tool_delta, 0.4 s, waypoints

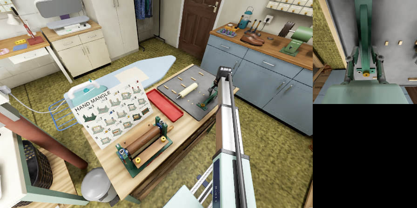R 443 736 699, 0 100 0, -66 0 75, 35. Base. Head 50 50. Camera 778, 0 77 64, 100 0 0

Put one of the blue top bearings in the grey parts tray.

R639516416500500537502
